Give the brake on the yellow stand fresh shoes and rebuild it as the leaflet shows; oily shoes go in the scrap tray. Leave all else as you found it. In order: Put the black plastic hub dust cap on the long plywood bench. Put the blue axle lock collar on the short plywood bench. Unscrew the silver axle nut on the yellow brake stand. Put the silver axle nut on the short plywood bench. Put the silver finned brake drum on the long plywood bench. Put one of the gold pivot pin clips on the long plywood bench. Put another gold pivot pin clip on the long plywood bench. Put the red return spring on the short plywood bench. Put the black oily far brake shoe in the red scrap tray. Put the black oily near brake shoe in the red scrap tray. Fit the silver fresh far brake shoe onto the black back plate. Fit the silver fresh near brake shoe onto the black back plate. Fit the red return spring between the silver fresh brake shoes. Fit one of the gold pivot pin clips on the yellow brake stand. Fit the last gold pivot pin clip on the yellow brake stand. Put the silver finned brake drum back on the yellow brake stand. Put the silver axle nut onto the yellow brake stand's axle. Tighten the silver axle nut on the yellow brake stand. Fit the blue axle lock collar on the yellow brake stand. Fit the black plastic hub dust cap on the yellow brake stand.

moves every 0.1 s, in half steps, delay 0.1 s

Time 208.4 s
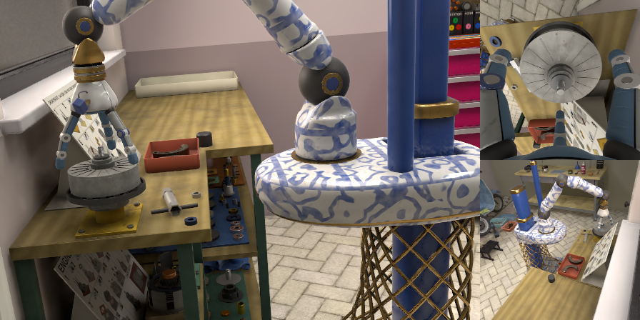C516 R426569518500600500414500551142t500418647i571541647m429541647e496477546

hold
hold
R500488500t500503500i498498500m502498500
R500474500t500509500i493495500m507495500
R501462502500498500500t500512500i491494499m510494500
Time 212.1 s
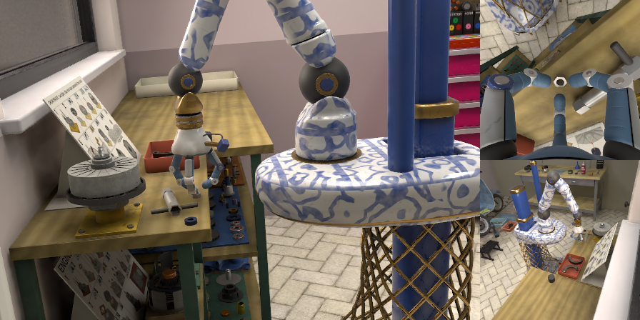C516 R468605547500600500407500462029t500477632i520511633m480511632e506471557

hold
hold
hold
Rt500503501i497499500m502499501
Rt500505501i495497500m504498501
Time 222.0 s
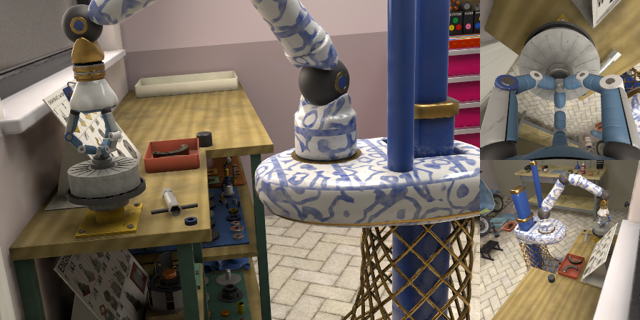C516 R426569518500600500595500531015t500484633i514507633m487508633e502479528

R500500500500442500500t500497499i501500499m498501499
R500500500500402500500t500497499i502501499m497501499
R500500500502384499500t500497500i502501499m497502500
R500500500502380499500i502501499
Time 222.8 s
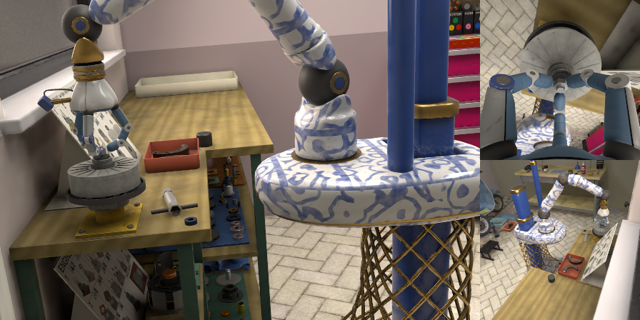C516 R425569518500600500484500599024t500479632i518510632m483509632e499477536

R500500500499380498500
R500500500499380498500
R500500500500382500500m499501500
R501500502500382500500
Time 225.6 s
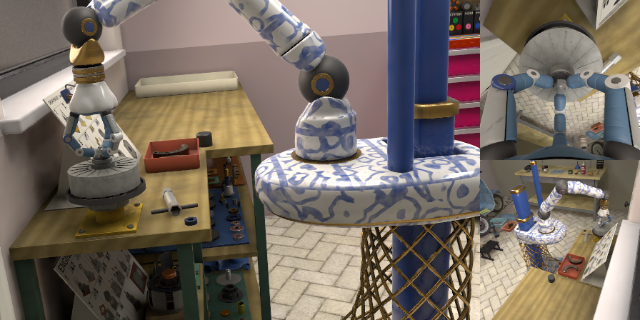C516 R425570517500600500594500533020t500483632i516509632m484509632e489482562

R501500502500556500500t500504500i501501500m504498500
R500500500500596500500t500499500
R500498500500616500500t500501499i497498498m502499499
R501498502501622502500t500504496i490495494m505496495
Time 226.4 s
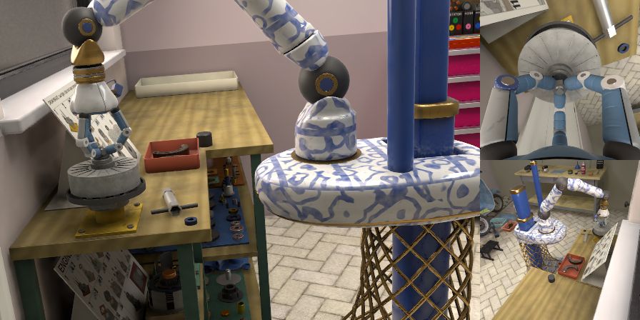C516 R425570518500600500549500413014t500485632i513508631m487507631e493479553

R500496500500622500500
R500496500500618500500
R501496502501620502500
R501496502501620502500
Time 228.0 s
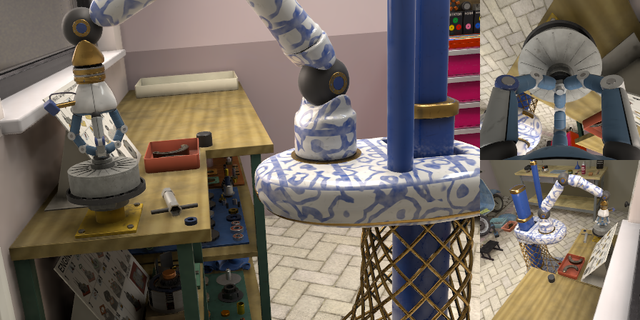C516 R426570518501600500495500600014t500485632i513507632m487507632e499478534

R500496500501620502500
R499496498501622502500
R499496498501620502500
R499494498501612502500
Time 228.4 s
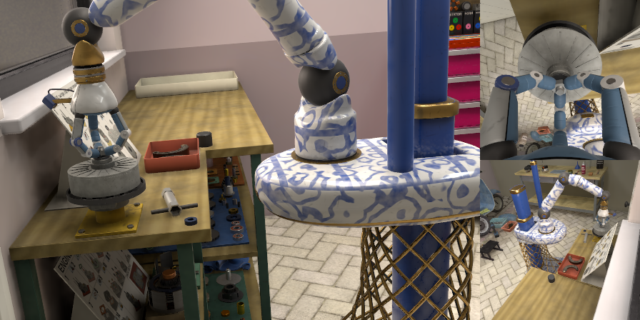C516 R426570518500600500574500567014t500485632i513507632m487507632e501479529

R500494500500570500500
R500494500500526500500
hold
hold
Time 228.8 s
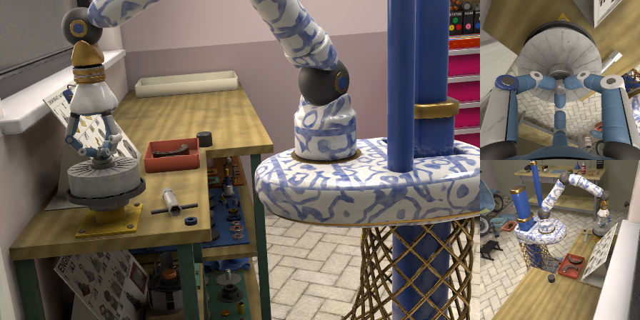C516 R426570518500600500596500530014t500485632i513507632m488507632e501480527

R500494500500498500500t500506496i493494494m508494493
R500494500500496500500t500502499i497498499m503498498
R500494500500492500500t500499500i501500500m499500500
R500496500500484500500t500499500i501500500m499501500
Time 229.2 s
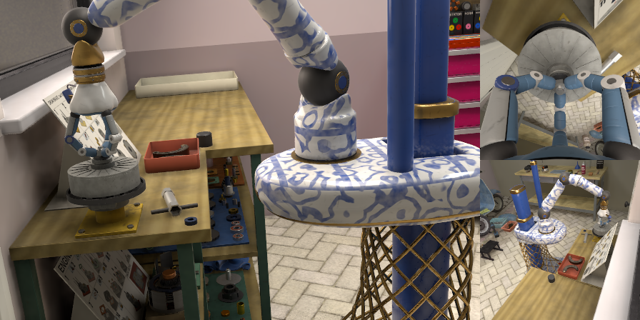C516 R426570518500600500594500533016t500484633i514508633m487508633e501480527

R500498500500446500500t500498499i501501499m499501499
R500500500500404500500t500497499i501501499m498501499
R501500502500384500500t500496500i503502499m497502500
R501500502499382498500
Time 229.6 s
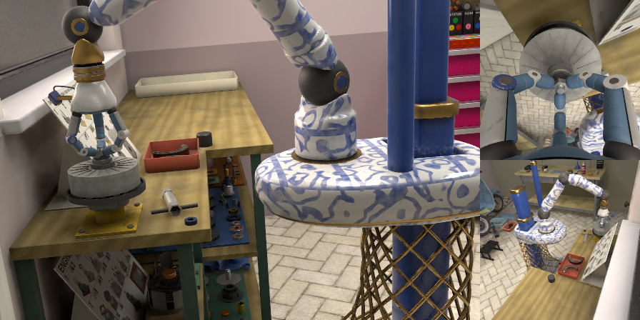C516 R426570518500600500559500581021t500481632i516510632m484509632e501478531

R500500500500380497500
R500500500502380499500m499501500
R500500500500378500500
R501500502499382498500m499500500
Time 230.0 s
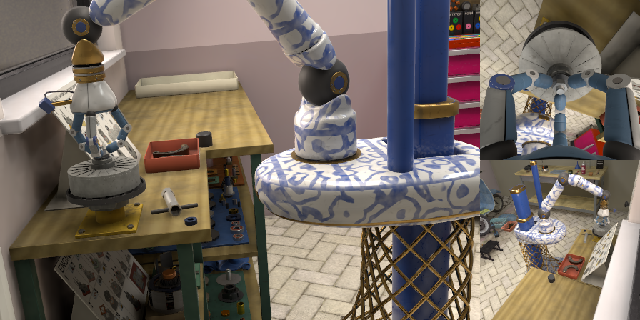C516 R426570518500600500473499596025t500479632i518510632m483510632e499478536

R500500500499380498500
R500500500499380498500
R500500500500382500500
R500500500500380500500
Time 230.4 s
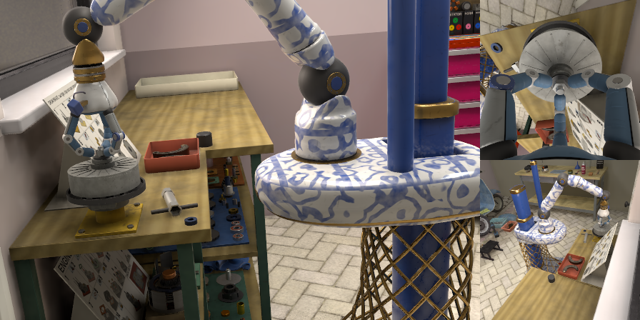C516 R426570518500600500408500540026t500479632i518510632m482510632e498477541

R500500500500380500500
R498500501500380497500
R498500501500380497500
R500500500500382500500
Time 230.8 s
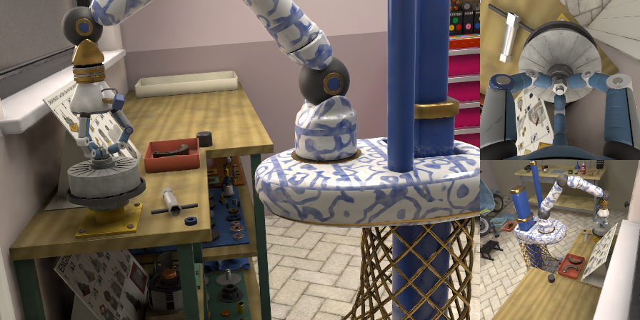C516 R425570518500600500412500453026t500479632i518510632m482510632e496478545

R503500500500380500500
R500498500500380500500
R500500500500380497500
R500500500500380497500
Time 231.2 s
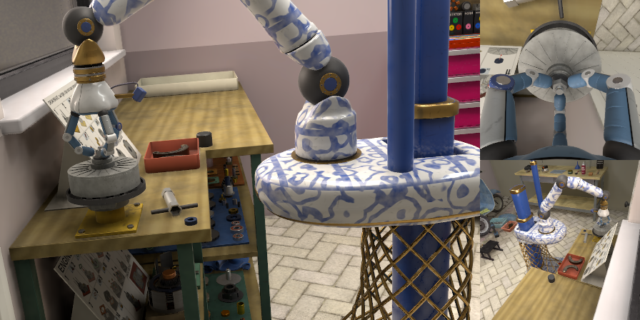C516 R426570518500600500482500402026t500479632i518510632m482510632e494478550

R500500500500382500500
R500500500500382500500
R500500500500380500500
R500500500499380498500
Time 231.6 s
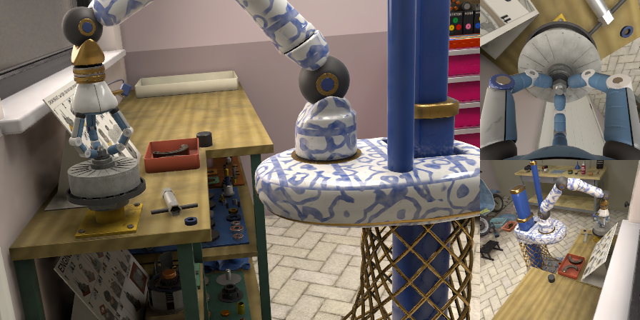C516 R425570518500600500566500425026t500479632i518510632m482510632e492479555

R502502499499382498500
R500500500500380500500
R500500500500382500500
R500500500500388500500
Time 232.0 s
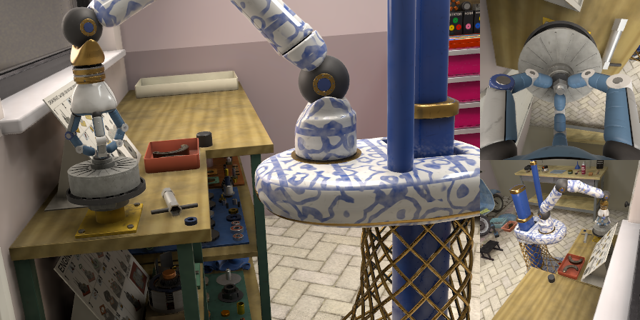C516 R426570518500600500600500504026t500479632i518510632m482510632e490481560

R499500498500430500500
R502500499500476500500
hold
hold
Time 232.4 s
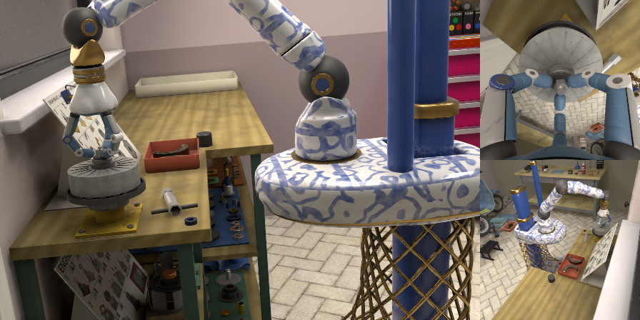C516 R426570518500600500594500535026t500479632i518510632m482510632e489482562

R498500501500502500500t500503500i498499500m502499500
R500500500500504500500t500505500i496498500m504498500
R500500500500508500500m504498500
R500498500500516500500t500504500i496498500m504498500
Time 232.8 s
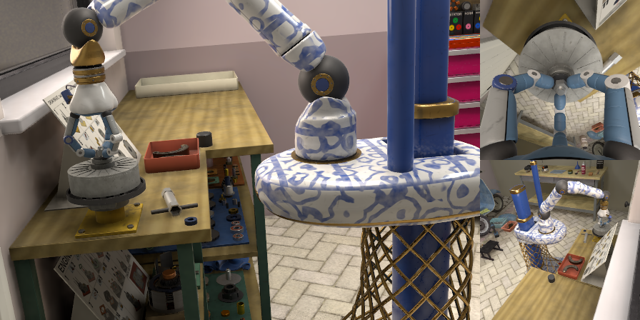C516 R425570518500600500595500532019t500483632i516509632m485509633e489482562

R500498500500554500500t500504500i500500501m504498500
R500500500500596500500t500499500i499500500m501499500
R500500500500616500500t500502497i494497496m505497496
R501500502500618500500t500506495i489494492m509494492
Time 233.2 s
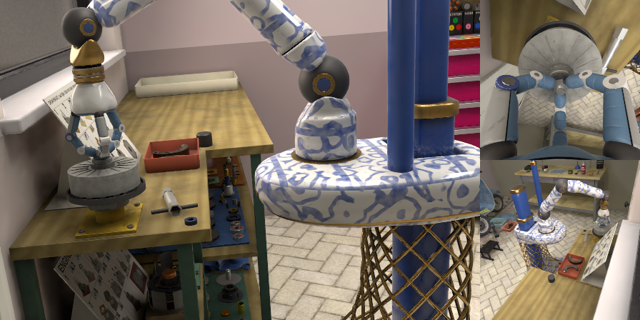C516 R425570518500600500596500472017t500484632i515509633m487508633e491480558

R501498502501620502500t500509494i487493490m512493490
R500496500501622502500i489494492m511493492
R500496500500620500500
R500496500500620500500
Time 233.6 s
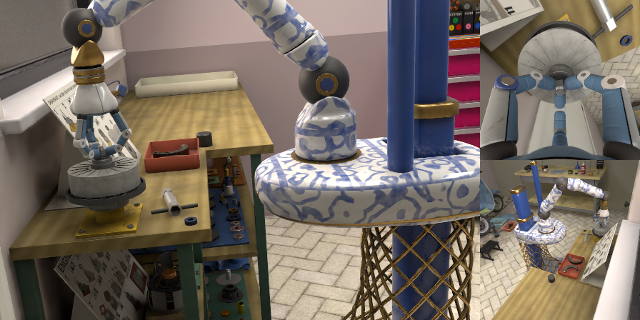C516 R425570518500600500538500408014t500485631i514508631m487507631e493479553

R501496502501620502500
R503496500501618502500
R502496499498620501500
R500496500498620501500
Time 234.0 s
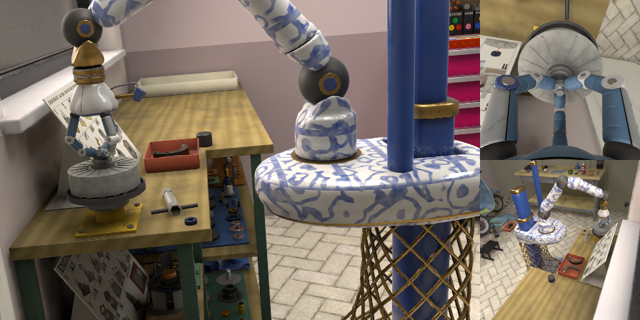C516 R425570518500600500451500413014t500485632i513508631m487507632e495478548

R500494500501620502500
R502494499501620502500
R502494499500620500500
R502494499498620501500
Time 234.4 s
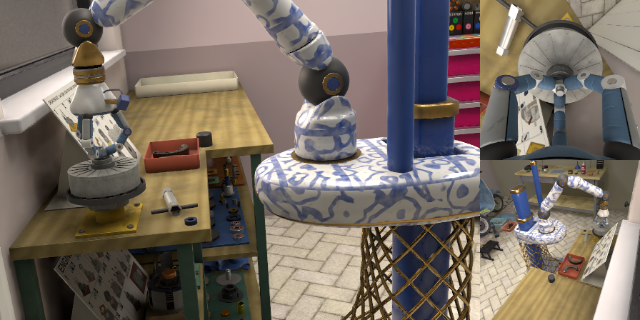C516 R425570518500600500401500483014t500485632i513508632m487507632e496478543

R500494500500620503500
R500494500501618502500
R500494500500618500500
R500494500498620501500
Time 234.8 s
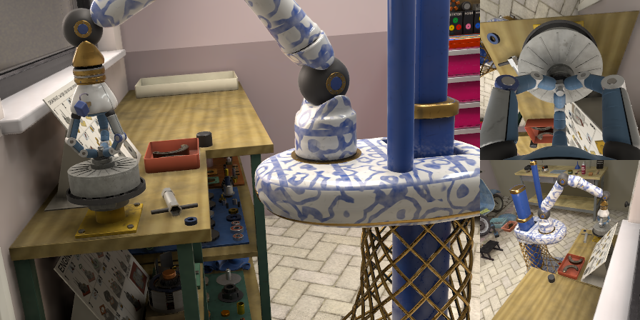C516 R426571518500600500425500566014t500485632i513508632m487507632e498478539

R500494500501622502500
R500494500501620502500
R500494500501622502500
R500494500501620502500
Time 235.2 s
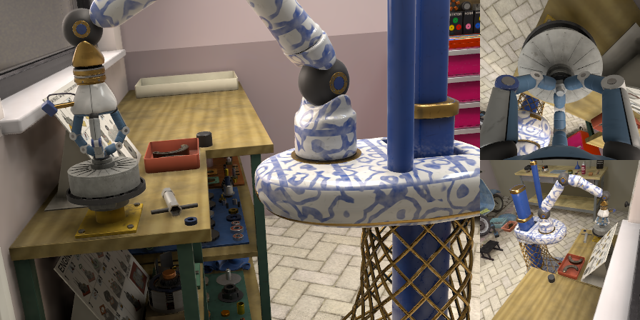C516 R426571518500600500506500600014t500485632i513508632m487507632e499478534

R500494500500618500500
R500494500498620501500
R500494500501622502500
R500492500501612502500
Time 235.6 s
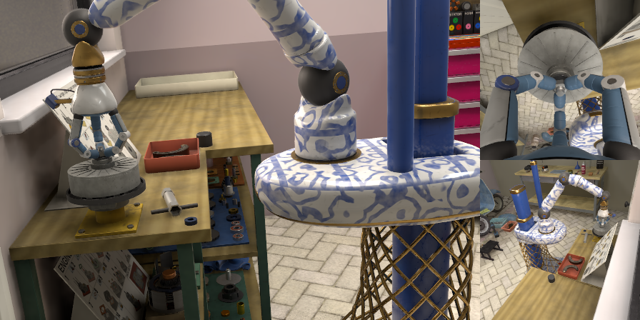C516 R426571518500600500581500558014t500485632i513508632m487507632e501479529

R500492500500570500500
R500492500500526500500
hold
Rt500507495i490493492m511494492
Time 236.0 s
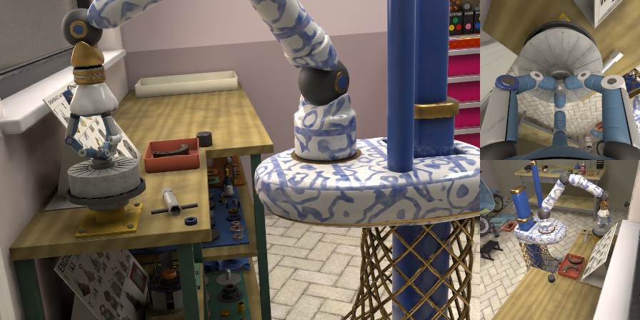C516 R425571518500600500596500530014t500485632i514508632m487507632e501480527

R500498500500500500500
hold
hold
hold
R500500500
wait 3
R500498500m510494493
R500494500500498500500t500503498i495497497m505497497
R500492500500494500500t500499500i499500500m501500500
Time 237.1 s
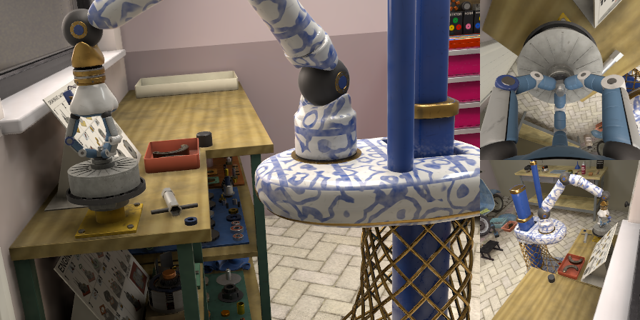C516 R425571518500600500595500530014t500485632i514508632m487507632e501480527

R500492500500492500500i501500500m499501500
R500494500500484500500t500499499i501500499m499501499
R501498502500446500500t500498499i501501499m498501499
R501500502500404500500t500496500i502501499m497501499
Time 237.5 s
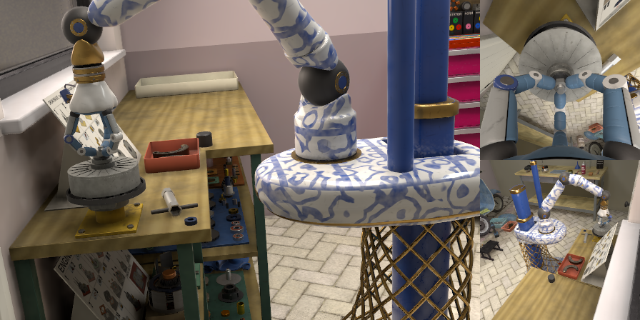C516 R425570518500600500587500549018t500483631i515509632m486508632e501479528

R501500502500384500500t500497500i503501500
R500500500500380500500i502501500m498501500
R500500500502380499500t500499501
R500498500502382499500m499501501
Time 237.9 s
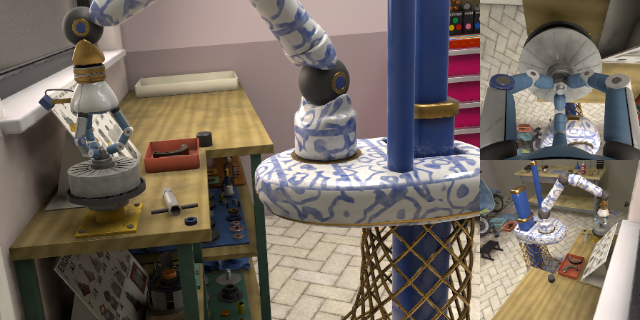C516 R426570518500600500518500598024t500480631i518510632m483509632e500478534

R500498500499380498500t500499501m499501501
R501500502499380498500i500500501
R500500503499380498500
R500500500500382500500
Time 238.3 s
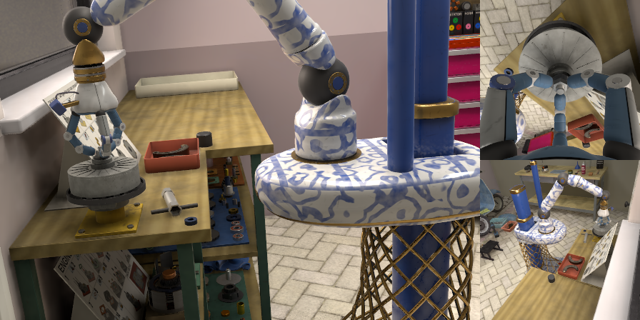C516 R426570518500600500435500576025t500479632i518510633m482510632e498477539

R500498500500380500500
R500498500502380499500
R500500500500380497500
R500500500499380498500
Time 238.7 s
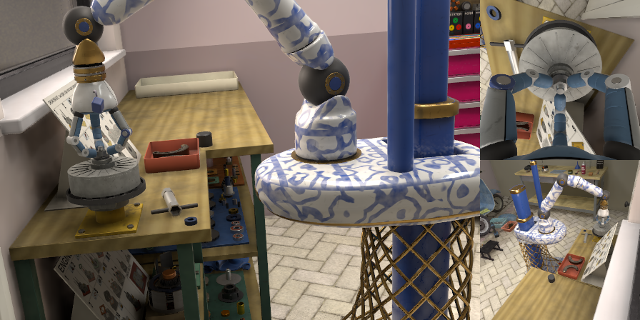C516 R426570518500600500400500496025t500479632i518510633m482510633e497477543

R500500500499380498500
R500500500500378500500
R500500500500380500500
R500498500500382500500
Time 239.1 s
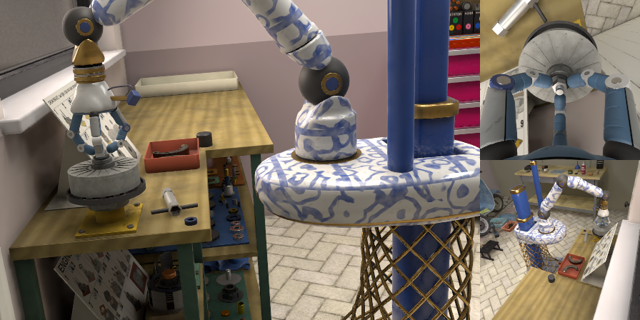C516 R426570518500600500441500419025t500479632i518510633m482510633e496477548

R500498500502380499500
R500500500502382499500
R500500500500380497500
R500500500499382498500
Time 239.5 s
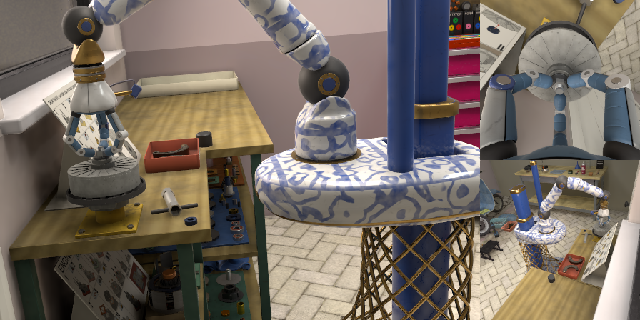C516 R426569518500600500526500404025t500479632i518510633m482510633e493478552

R500500500500380500500
R500500500500380500500
R500500500499380498500
R500500500499380498500
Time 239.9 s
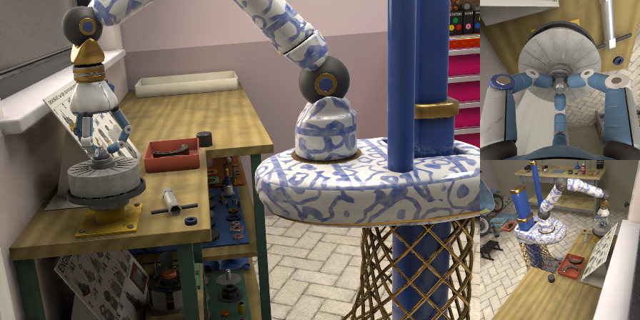C516 R425570518500600500592500461025t500479632i518510633m482510633e491480557

R502500499500380500500
R502500499500388500500
R500500500500430500500
hold
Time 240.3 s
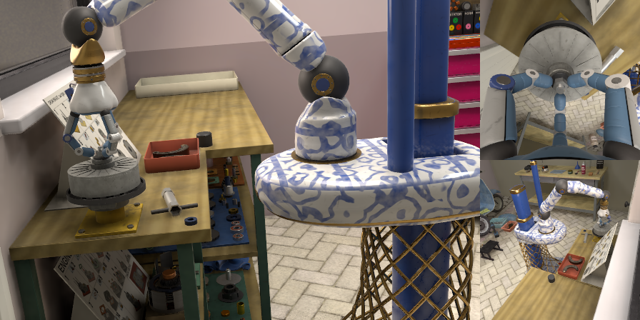C516 R425569518500600500594500534025t500479632i518510633m482510633e489482562

hold
hold
R500500500500502500500t500505500i495498500m504497500
R500500500500504500500
R500500500500508500500t500505500i495497500m504497500
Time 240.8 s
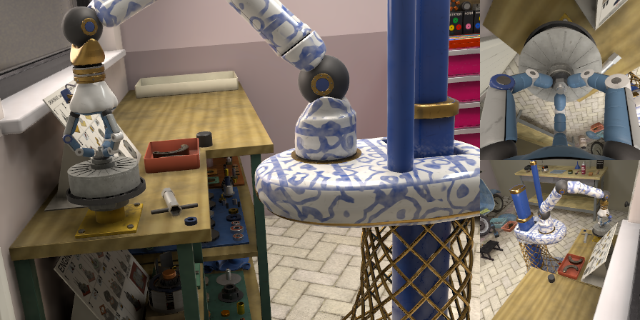C516 R426570518500600500594500534021t500482633i516509633m484509633e489482562

R500500500500516500500t500504500i500500499m505498500
R500500500500552500500t500499500i498499499m501500500
R500500500500590500500t500506495i489494492m510494493
R500500500500606500500t500512491i480489485m517490485
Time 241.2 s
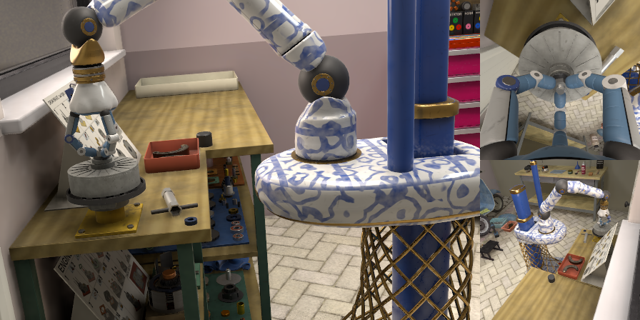C516 R425570518500600500600500507017t500484633i515508633m487508633e490481560

R500502500501612502500t500518486i475486477m523486477
R500502500501612502500m523488478
R500500500500612500500i478485478
R500500500500612500500
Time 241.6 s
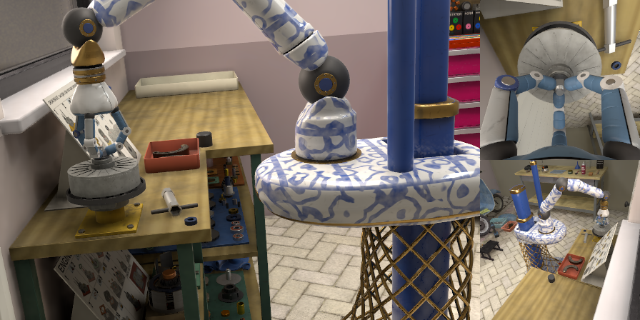C516 R426570518500600500572500431014t500485632i512508632m487506632e492479555

R500500500501612502500
R500500500501612502500
R500500500500610500500
R500500500500612500500
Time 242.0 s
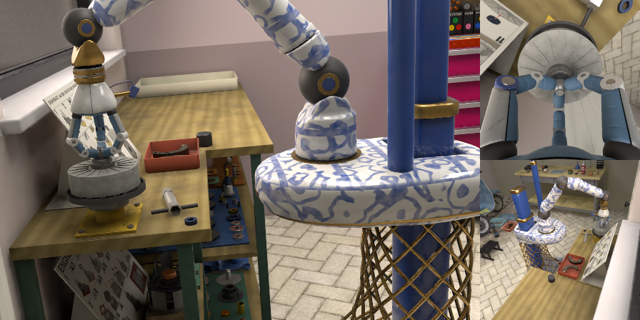C516 R425570518500600500497500400014t500485632i512509632m487506632e494478550

R500500500501614502500
R500500500501612502500
R500500500500614500500
R500500500500614500500
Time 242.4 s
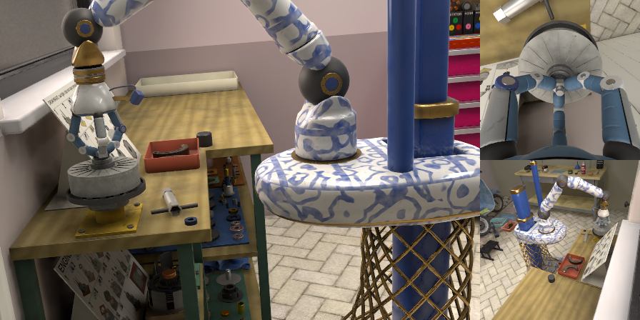C516 R425570518500600500423500436014t500485632i512509632m487506632e496478545

R500500500501608502500i479484479m524489478
R500500500501592502500
R500498500500574500500
R500498500500568500500
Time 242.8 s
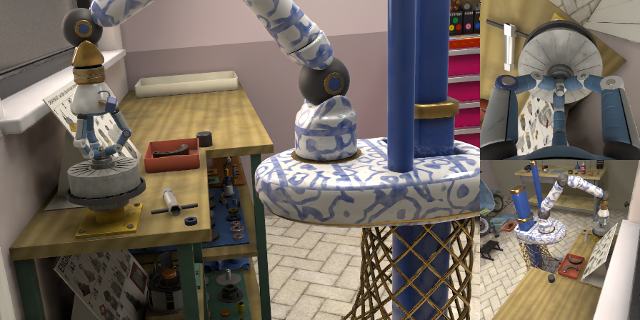C516 R425570518500600500400500504014t500485632i512509632m487506632e497478542

R500498500501566502500
R500498500501564502500
R500498500500564500500
R500498500500564500500
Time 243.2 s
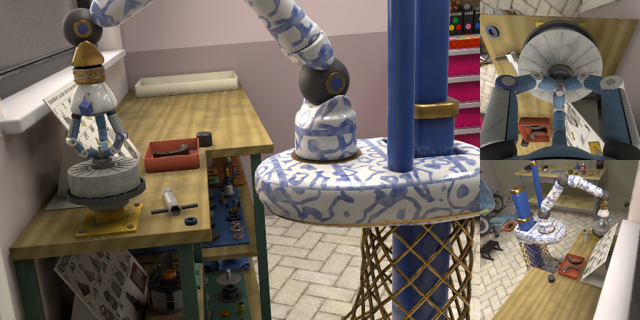C516 R425570518500600500414500551014t500485632i512508632m487506632e498478539

R500498500501566502500i479483479m525490477
R500498500501564502500
R500498500500566500500
R500498500500566500500
